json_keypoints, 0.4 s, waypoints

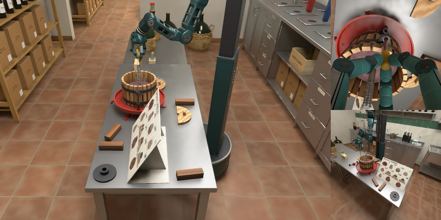R 384 284 297, -1 0 -100, -97 -23 1, 8, tips 0 -13 152, 11 6 152, -10 6 152. Base. Camera -339 1697 982, 29 -77 -57, -93 -37 2
{"arm": {"points": [385.7, 284.0, 417.3, 398.2, 286.8, 297.2, 370.7, 280.5, 297.5], "thumb": [0.0, -12.9, 151.6], "index": [11.0, 6.4, 152.0], "middle": [-10.2, 5.9, 152.2]}, "base": [0.0, 0.0, 0.000]}

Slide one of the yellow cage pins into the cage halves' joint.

{"arm": {"points": [386.0, 285.2, 373.8, 399.0, 287.4, 253.6, 370.3, 280.8, 254.0], "thumb": [0.0, 6.0, 140.6], "index": [-13.8, -8.6, 133.2], "middle": [14.8, -8.1, 133.3]}}
